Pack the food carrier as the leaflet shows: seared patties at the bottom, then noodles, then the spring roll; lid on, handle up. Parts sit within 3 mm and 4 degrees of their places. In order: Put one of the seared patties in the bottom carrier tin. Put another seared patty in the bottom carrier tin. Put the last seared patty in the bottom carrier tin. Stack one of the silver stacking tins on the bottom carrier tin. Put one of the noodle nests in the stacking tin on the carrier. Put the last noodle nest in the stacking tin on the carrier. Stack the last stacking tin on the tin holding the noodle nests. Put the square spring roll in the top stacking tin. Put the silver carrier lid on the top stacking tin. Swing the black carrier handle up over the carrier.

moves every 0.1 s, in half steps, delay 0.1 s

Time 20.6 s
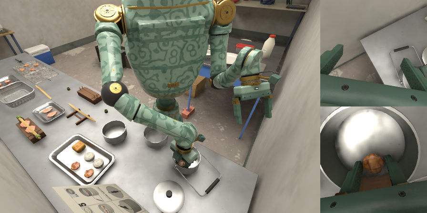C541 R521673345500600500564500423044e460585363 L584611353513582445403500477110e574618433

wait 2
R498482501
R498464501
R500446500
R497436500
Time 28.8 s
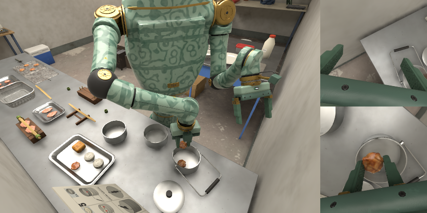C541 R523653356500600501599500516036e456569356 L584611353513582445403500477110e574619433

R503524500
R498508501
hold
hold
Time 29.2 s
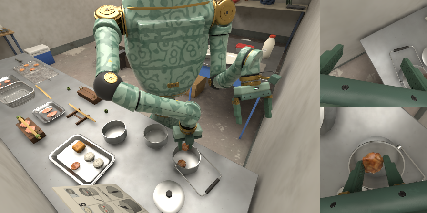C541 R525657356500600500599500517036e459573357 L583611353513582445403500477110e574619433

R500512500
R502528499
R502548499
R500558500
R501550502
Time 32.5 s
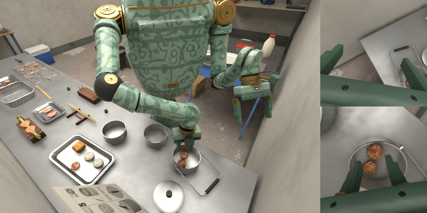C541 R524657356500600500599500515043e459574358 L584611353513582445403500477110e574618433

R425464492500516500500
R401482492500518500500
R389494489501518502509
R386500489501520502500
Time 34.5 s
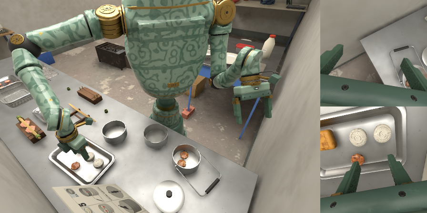C541 R411651344501600500586500450052e381553392 L583611353513582445403500477110e574618433

R423526492498514501500
R452534496500512500500
R477534498500508500500
R494522500
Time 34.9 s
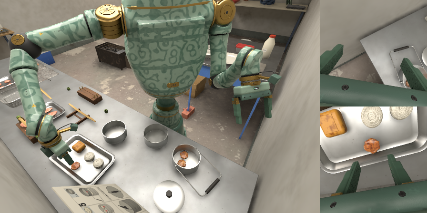C541 R397656343500600500581500442052e380554395 L583611353513582445403500477110e574618433

R500508500498502501500
hold
hold
R501510504
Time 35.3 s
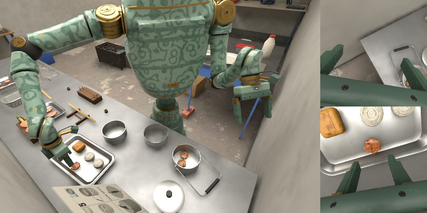C541 R396658342500600500580500441052e381555394 L583611353513582445403500477110e574618433

R504524507
R506540510
R509552511
R505552509
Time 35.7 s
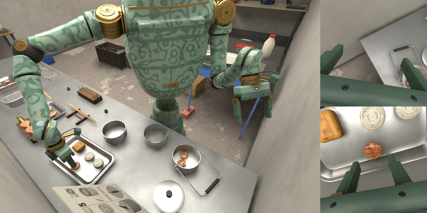C541 R397665344500600500580500441052e382557392 L583611353513582445403500477110e574618433

R503544503500500500500
R500532500
R500522500
R501510502
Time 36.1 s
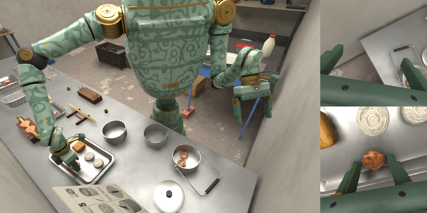C541 R398674345500600500580500441052e385563388 L583611353513582445403500477110e574618433

R500502500
hold
R500500500500500500480
hold
hold
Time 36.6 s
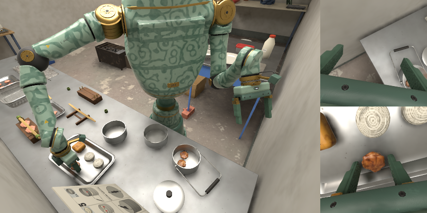C541 R398674344500600500580500441048e386563388 L583611353513582445403500477110e574618433

hold
hold
R500498500500500500494
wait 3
R498482501
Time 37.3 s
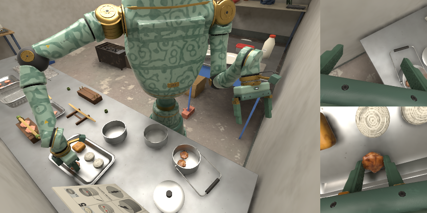C541 R398674344500600500580500441036e386563388 L583611353513582445403500477110e574618433

R500464500
R501444502500504500500
R507430502500508500500
R524420501500514500500
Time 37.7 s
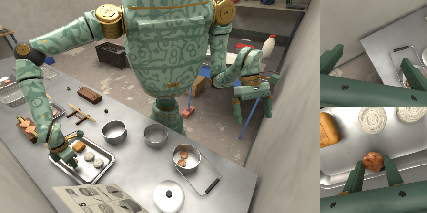C541 R398666345500600500579500439036e383559391 L583611353513582445403500477110e574618433

R545418501500522500500
R572434502501526502500
R595458504503528500500
R611480501502528499500e522508461
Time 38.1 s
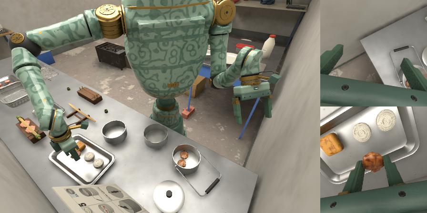C541 R409651345499600500569500427036e379553395 L583611353513582445403500477110e574618433

R615492503500528500500e531510447
R616498501500530500500
R616498504500530500500
R616500504500528500500
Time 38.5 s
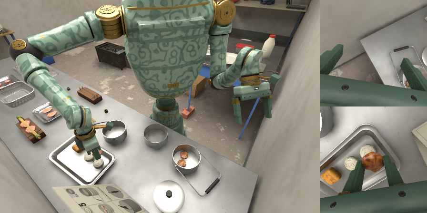C541 R433650345500600500552500414036e385556385 L583611353513582445403500477110e574619433

R615500503500528500500
R615498503500528500500
R613498504499528498500
R615498503499528498500
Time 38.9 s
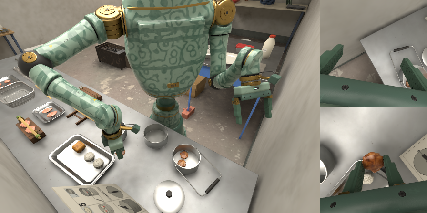C541 R461650345500600500531500405036e401563370 L583611353513582445403500477110e574619433

R615500503500528500500
R616498501500528500500
R615498503499528498500
R615498503499528498500
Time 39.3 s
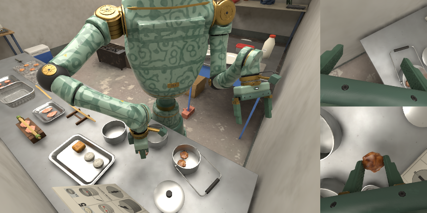C541 R482649345500600500513500401036e415568363 L584611353513582445403500477110e574619433

R615500503500530500500
R613498501500528500500
R615498503499528498500
R615498503497528500500
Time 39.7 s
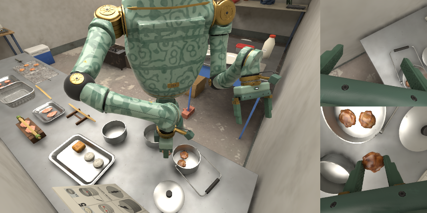C541 R506650346500600501492501400036e436573358 L584611353513582445403500477110e574619433

R612502502497528500500
R599512503499526498500
R578526502499522498500
R547534500499516498500
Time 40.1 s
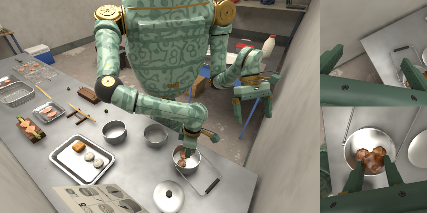C541 R528651346500600501472501404036e458576359 L584611353513582445403500477110e574619433

R521534500499510498500
R504522499499506498500
hold
hold
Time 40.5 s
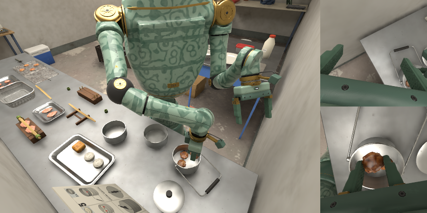C541 R533657346500600500465500406036e466581362 L584611353513582445403500477110e574619433

hold
R497512503
R494528505
R494548505
R497560503
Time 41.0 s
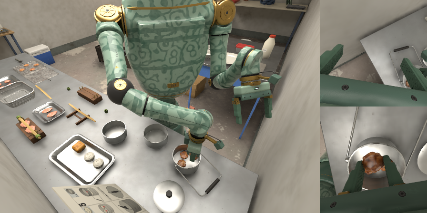C541 R532660347500600500465500406036e466582363 L584611353513582445403500477110e574619433

R500552500
R500538500
R500526500
R501520502
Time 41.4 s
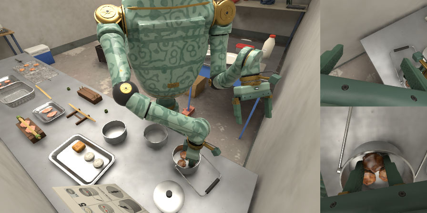C541 R532671347500600500465500406036e469587367 L584611353513582445403500477110e574619433

R501512502
hold
hold
hold
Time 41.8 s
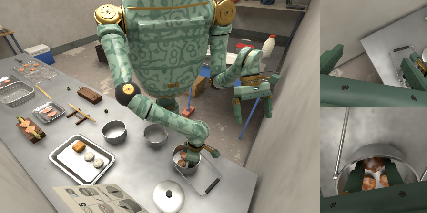C541 R532674347500600500465500406036e470589368 L584611353513582445403500477110e574619433

R498500501500500500515
R498498501500500500507
hold
hold
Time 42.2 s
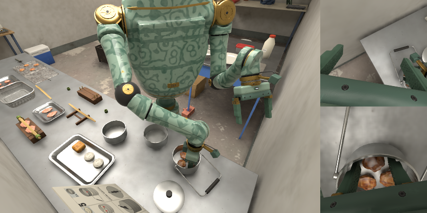C541 R532674347500600500465500406043e470589368 L584611353513582445403500477110e574619433

hold
hold
R500498500
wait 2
R500500500
R500492500
R500478500
R498460501
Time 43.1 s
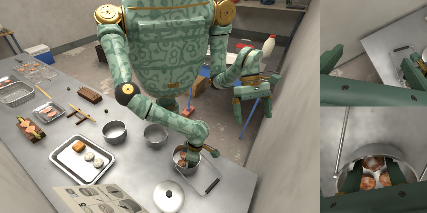C541 R532673347500600500465500406043e469588368 L584611353513582445403500477110e574619433

R498446501
R497434500
R494432502500496500500
R479436510500494500483e466472479
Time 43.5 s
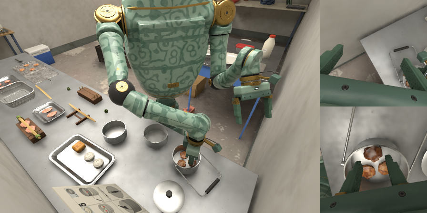C541 R532662347500600500465500406043e466583363 L584611353513582445403500477110e574619433

R460448521501492502500
R436464530501490502500
R416484540501488502500
R403496543501488502500
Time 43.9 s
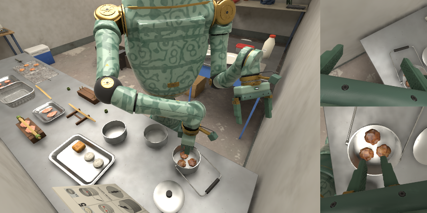C541 R524651351500600500471500404026e455577359 L584611353513582445403500477110e574618434

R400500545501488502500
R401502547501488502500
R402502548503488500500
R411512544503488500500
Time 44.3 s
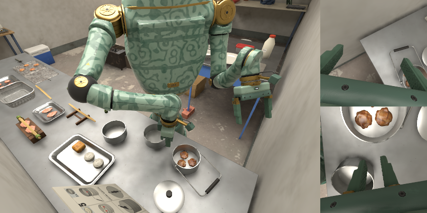C541 R504651360500600499479499402026e435576359 L584611353513582445403500477110e574618433

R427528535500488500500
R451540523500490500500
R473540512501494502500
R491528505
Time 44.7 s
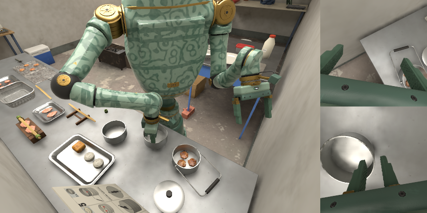C541 R488657367501600500488500401026e421577364 L583611353513582445403500477110e574618433

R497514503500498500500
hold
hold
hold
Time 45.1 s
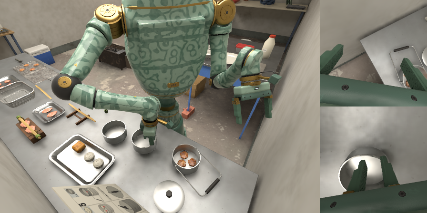C541 R487659367500600500489500401026e420578365 L584611353513582445403500477110e574618433

hold
R500496500
R497484500
R492470496
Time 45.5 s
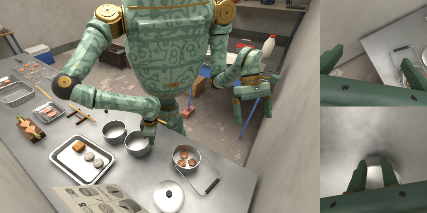C541 R487659367500600500489500401026e420578365 L584611353513582445403500477110e574618433

R476462487
R455462478
R433474467
R421494462
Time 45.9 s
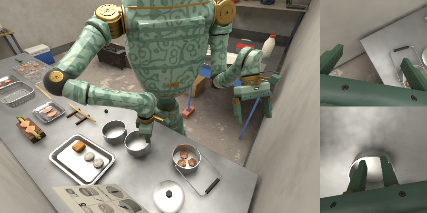C541 R481651364500600500489500401026e411570366 L584611353513582445403500477110e574618433

R426516465
R443534472
R465540483
R485534492
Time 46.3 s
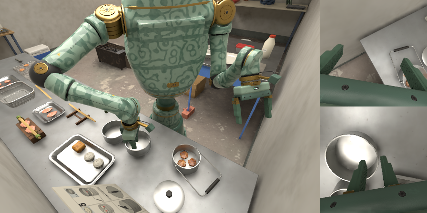C541 R468655358500600500489500401026e404569371 L583611353513582445403500477110e574618433

R496520498
hold
hold
hold
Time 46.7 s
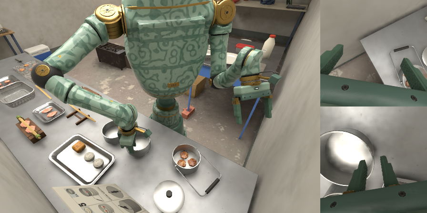C541 R466659357500600500489500401026e404571372 L584611353513582445403500477110e574618433

R506508500
R508520501
R507532502
R503538500
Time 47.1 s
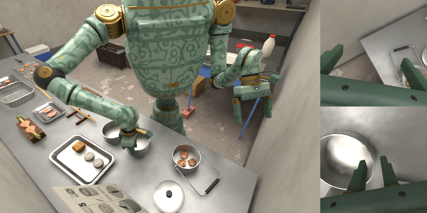C541 R467662357500600500489500401026e405572371 L584611353513582445403500477110e574618433

R500534500
R500524500
R498512501
R501504502
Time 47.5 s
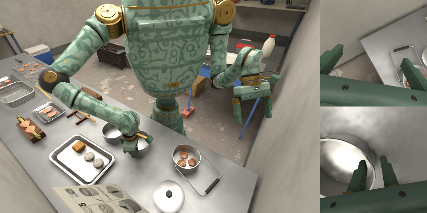C541 R467669357500600500489500401026e407576372 L584611353513582445403500477110e574618433

hold
R500500500500500500474
hold
R500498500
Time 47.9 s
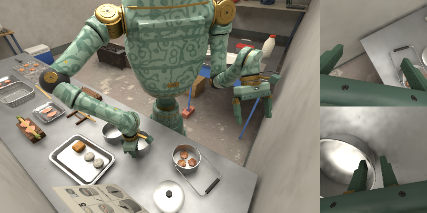C541 R467669357500600500489500401009e407576372 L584611353513582445403500477110e574618433

hold
hold
hold
R500484500
R500466500
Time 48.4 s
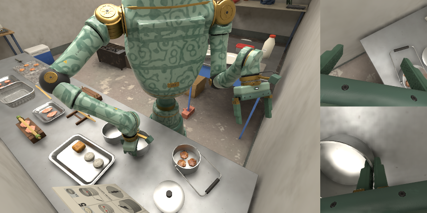C541 R467669357500600500489500401005e407576372 L584611353513582445403500477110e574618433

R501446502500502500500
R504432502501506502500
R519418497501512502500
R537414495501518502500
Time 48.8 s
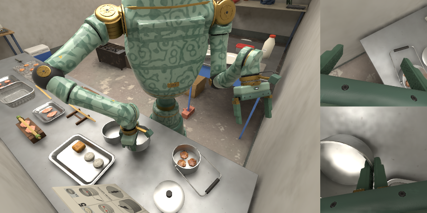C541 R468657357500600499486499401005e405571371 L583611353513582445403500477110e574618433

R564428493501522502500
R588450489500524500500
R605472488500524500500
R609488487500522500500
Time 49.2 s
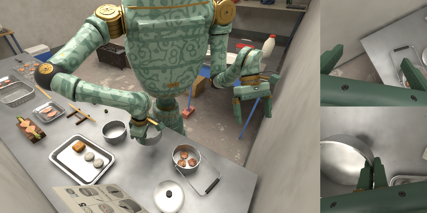C541 R482644355500600500470500405005e412568365 L583611353513582445403500477110e574618433

R612496487500522500500
R612498487500522500500
R612498487499522498500
R609500487499522498500
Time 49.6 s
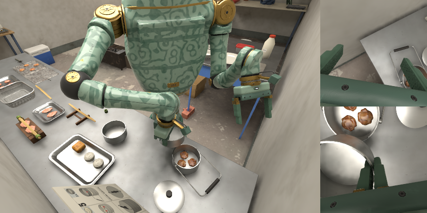C541 R506643352499600501455500411005e434572358 L583611353513582445403500477110e574618433

R595508488499520498500
R578516490499516498500
R550526494499512498500
R523528496499510498500
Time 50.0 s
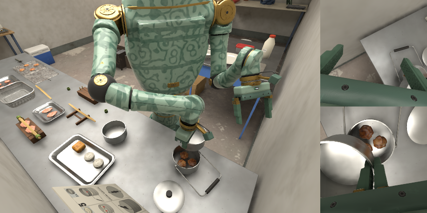C541 R525645349499600500443500418005e453575358 L584611353513582445403500477110e574618433

R506520498
hold
R498500501
hold
R497500500502500499500
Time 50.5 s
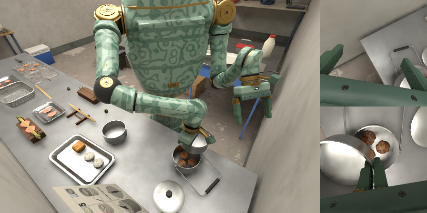C541 R526649349500600500440500420005e457577359 L584611353513582445403500477110e574618433

R491502489
R482504476
R471508459
R462512448
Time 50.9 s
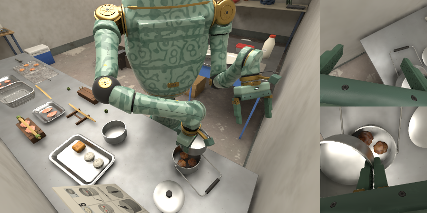C541 R524650347500600500440500420005e455577359 L584611353513582445403500477110e574618433

R465514456
R477516470
R488516486
R496516495
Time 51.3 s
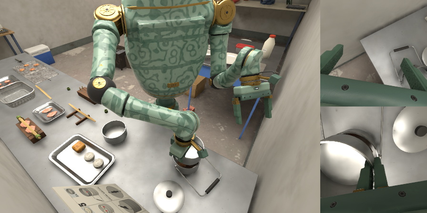C541 R518653338500600500440500420005e452578359 L583611353513582445403500477110e574618433

R497516500
R498514501
R500508500
hold
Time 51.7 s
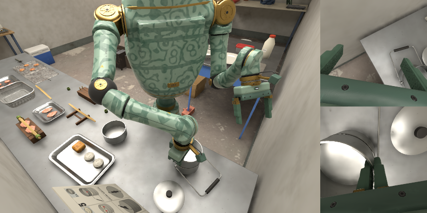C541 R517656337500600500440500420005e452579360 L584611353513582445403500477110e574618433

hold
hold
R500500503500500500514
hold
hold
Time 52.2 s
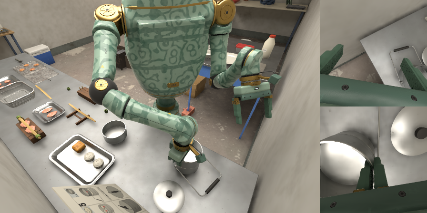C541 R517657337500600500440500420009e452579360 L584611353513582445403500477110e574618433

R500498500
hold
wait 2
R500482500
R500464500
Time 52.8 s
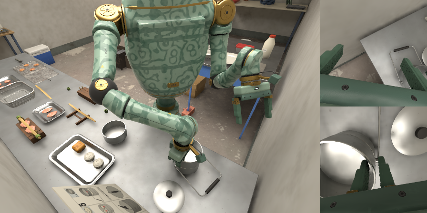C541 R517656337500600500440500420019e452579360 L584611353513582445403500477110e574618433

R497446500
R494438502
R477440504
R455452506
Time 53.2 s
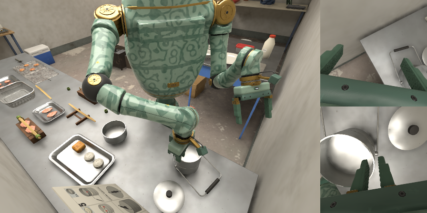C541 R516645337500600500440500420019e450574357 L584611353513582445403500477110e574618433

R425472511
R401488513501500502539
R387498514e393496522
R382500515
